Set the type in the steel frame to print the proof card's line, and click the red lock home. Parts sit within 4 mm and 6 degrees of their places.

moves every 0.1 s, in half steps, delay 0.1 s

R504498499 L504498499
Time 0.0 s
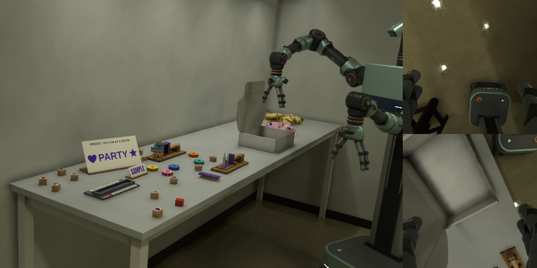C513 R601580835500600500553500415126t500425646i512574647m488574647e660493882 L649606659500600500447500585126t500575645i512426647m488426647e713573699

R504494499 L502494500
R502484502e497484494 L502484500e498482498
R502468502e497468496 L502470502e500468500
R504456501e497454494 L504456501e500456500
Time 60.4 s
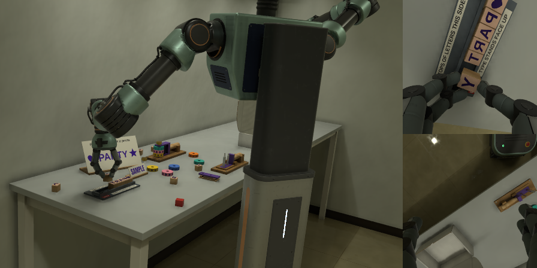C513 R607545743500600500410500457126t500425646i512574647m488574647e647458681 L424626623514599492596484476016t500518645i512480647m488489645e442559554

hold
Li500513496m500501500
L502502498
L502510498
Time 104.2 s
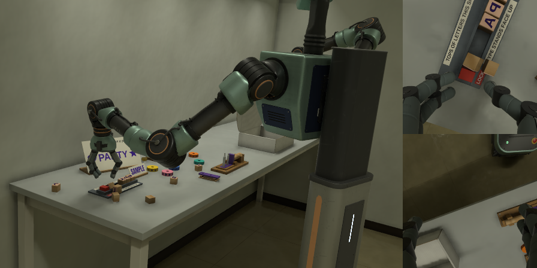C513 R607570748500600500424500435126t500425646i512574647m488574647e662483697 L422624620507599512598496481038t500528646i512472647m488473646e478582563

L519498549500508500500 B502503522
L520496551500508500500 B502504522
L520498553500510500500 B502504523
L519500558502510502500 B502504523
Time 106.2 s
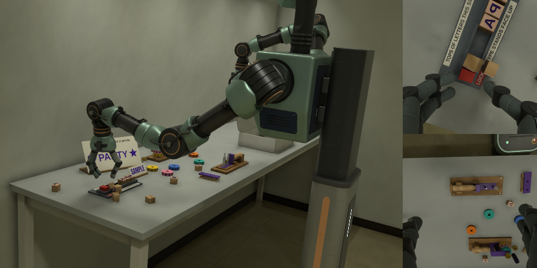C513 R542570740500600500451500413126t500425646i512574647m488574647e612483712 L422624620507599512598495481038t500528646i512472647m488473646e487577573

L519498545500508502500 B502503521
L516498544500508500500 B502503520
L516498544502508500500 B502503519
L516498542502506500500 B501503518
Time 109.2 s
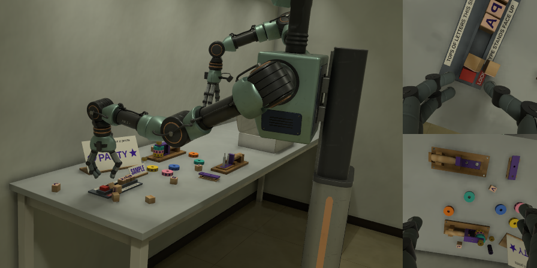C513 R515571732499600507467506406126t500425646i512574647m488574647e588483712 L422624620506599512598496482038t500528646i512472647m488473646e488568572

R487510519521492506500
R483510517524490508500
R479508516526486509500
R472506513527482513500
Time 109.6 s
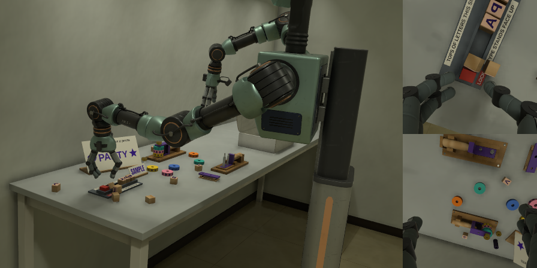C513 R512574737494597523473520406126t500425646i512574647m488574647e587483712 L422624620506599512598496482038t500528646i512472647m488473646e488568572

R467506508527478515500
R463504499525474516500
R457502490524472518500
R453502478520468519500
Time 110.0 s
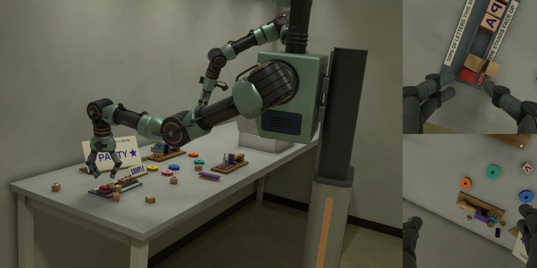C513 R503575739478590538486536408126t500425646i512574647m488574647e585482712 L422624620506599512598496482038t500528646i512472647m488473646e488568572

R451502468518466519500
R452498460516466521500
R454494452512464522500
R458492449510466519500
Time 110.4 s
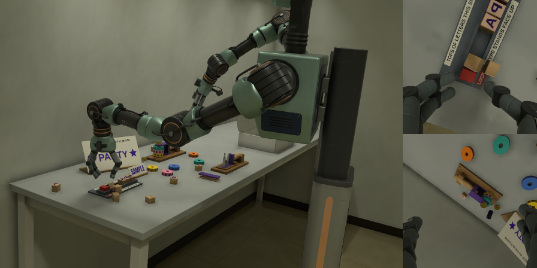C513 R492576732456580541502547412126t500425646i512574647m488574647e583482712 L422624620506599512598496482038t500528646i512472647m488473646e488568572

R462490448508470519500
R464486448505472517500
R466482451503476518500
R472480457503480516500
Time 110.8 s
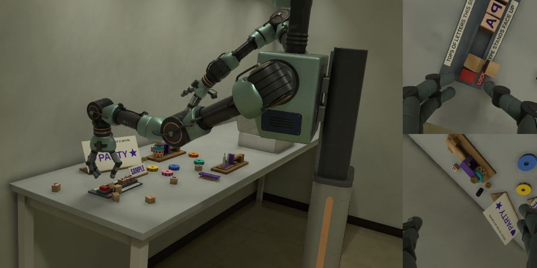C513 R483573721438572533515552416126t500425646i512574647m488574647e580480710 L422624620506599512598496482038t500528646i512472647m488473646e488568572

R474480460503484516500
R477480462501484514500
R481482463500486512500
R484482468500488510500
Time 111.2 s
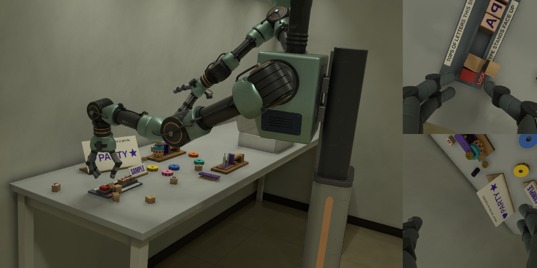C513 R477570713428564526519555418126t500425646i512574647m488574647e576477708 L422624620506599512598496482038t500528646i512472647m488473646e488568572

R486484470498488509500
R489488472497490507500
R493490475499492506500
R496492478499492504500
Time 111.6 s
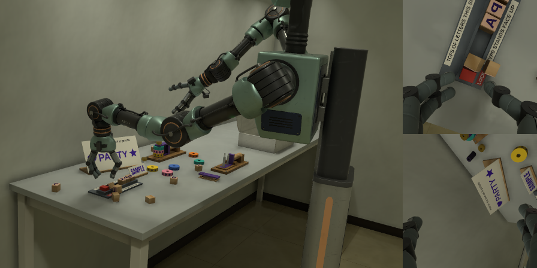C513 R474567707423560520522555419126t500425646i512574647m488574647e574475705 L422624620506599512598496482038t500528646i512472647m488473646e488568572

R497492484
R499494492498496502500
R501496494
hold
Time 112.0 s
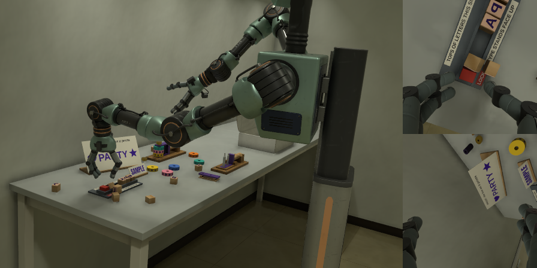C513 R473567704421559516524554420126t500425646i512574647m488574647e574475705 L422624620506599512598496482038t500528646i512472647m488473646e488568572

hold
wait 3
R506494497
hold
hold
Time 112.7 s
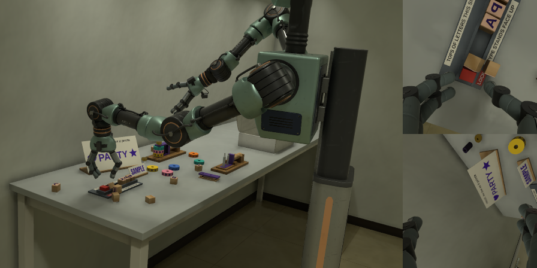C513 R473566704421559516524554420126t500425646i512574647m488574647e574475705 L422624620506599512598496482038t500528646i512472647m488473646e488568572

hold
R504484511501506506500t500507500i500493500m500493500
R506468529501512514500t500512500i500488500m500488500
R508454553498520521500t500511500i500489500m500489500
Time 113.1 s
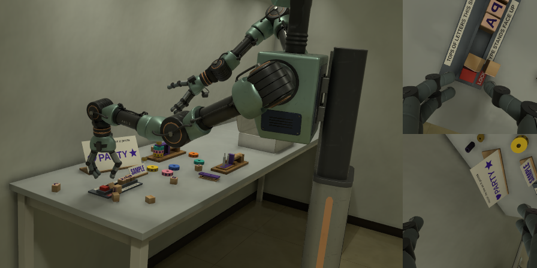C513 R473563707419555519518556419118t500432646i512567647m488567647e579477708 L422624620506599512598496482038t500528646i512472647m488473646e488568572

R512448573495526525500t500509499i500490499m500490499
R518452584493532526500t500507500i500489500m500489500
R524464583490534522500t500506500i500489500m500489500
R527478570489532516500t500506500i500488500m500488500
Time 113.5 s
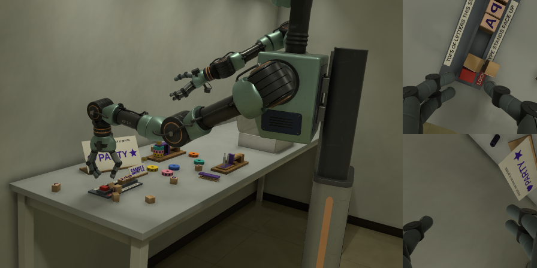C513 R476554724416542535491552415095t500442646i512554647m488554647e596496718 L422624620506599512598496482038t500528646i512472647m488473646e488568572

R529492556486528513500t500507500i500489500m500489500
R524504540485522509500t500507500i500489500m500489500
R521516527485516505500t500508500i500488500m500488500e528632509
R515534505486508499500t500508500i500488500m500488500
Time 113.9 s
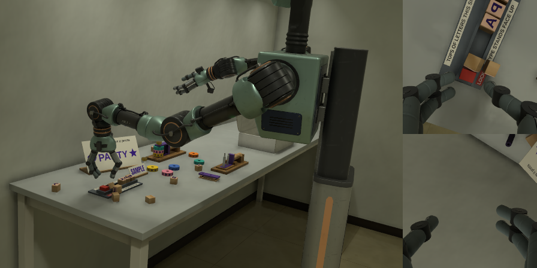C513 R480555735420541544473541413074t500450646i512540647m488540647e605520722 L422624620506599512598496482038t500528646i512472647m488473646e488568572

R514552487487500494500t500509500i500488500m500488500
R516546487496498489500t500509500i500495500m500495500e500520500
R516538489501496486500t500509500i500495500m500495500e504518499
R515542485495494487500t500512500i500496500m500496500e500502500
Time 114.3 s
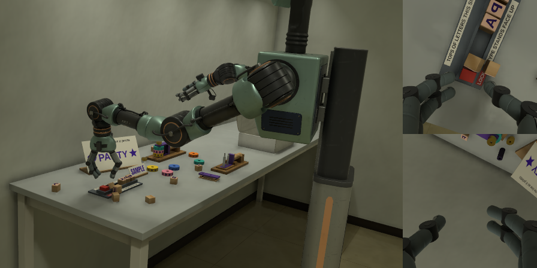C513 R483565733423549541477539411053t500461646i512531647m488531647e606529722 L422624620506599512598496482038t500528646i512472647m488473646e488568572

R517554481488496490500t500508500i500499500m500499500
R512542486487502496500t500509498i500491498m500491498e508568490
R501522484487502498500t500504500i500498500m500498500
R488512468486496499500t500509498i500493499m500493499
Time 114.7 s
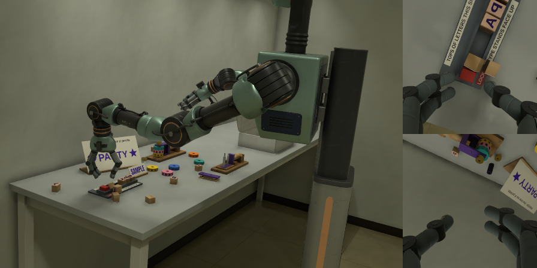C513 R484574730425556536479531407037t500471645i512525646m488525646e607542720 L422624620506599512598496482038t500528646i512472647m488473646e488568572

R476512449483490497500t500501501i500502501m500502501
R464506427481482497500
R451498403481472497500
R445484378482462501500t500499500i500502500m500502500
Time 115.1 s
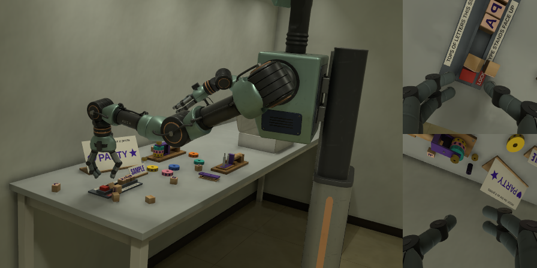C513 R476576715423561518492519402037t500472646i512526647m488526647e594572710 L422624620506599512598496482038t500528646i512472647m488473646e488568572

R439468357485452505500
R444454354487448508500
R452448364492450510500
R466450386496456511500
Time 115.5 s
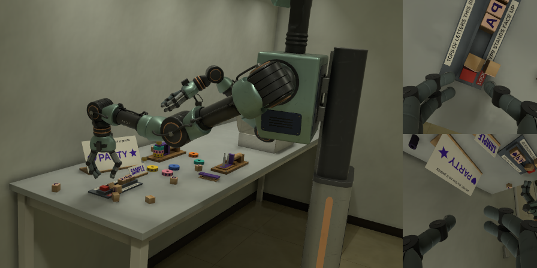C513 R464568685420557484526510404038t500472646i512527647m488527647e569589692 L422624620506599512598496482038t500528646i512472647m488473646e488568572

R480458416498468511500
R493474450499480506500
R498488480
hold
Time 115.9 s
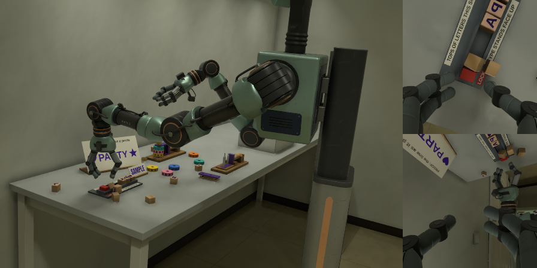C513 R461562673421553470541511410038t500472646i512527647m488527647e559591685 L422624620506599512598496482038t500528646i512472647m488473646e488568572

R502498500
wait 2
R500498500
R494502503
R485508507500500498500
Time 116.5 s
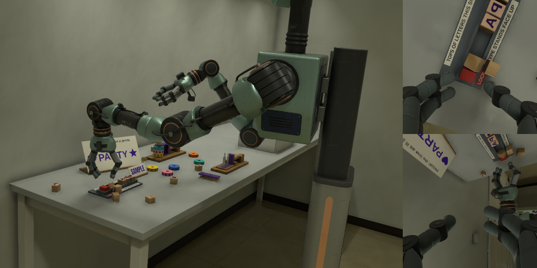C513 R461562673421553470541511410038t500472646i512527647m488527647e559591685 L422624620506599512598496482038t500528646i512472647m488473646e488568572

R472518513499500494500
R457534518500500492500
R444548519500498490500
R439560509501494486500
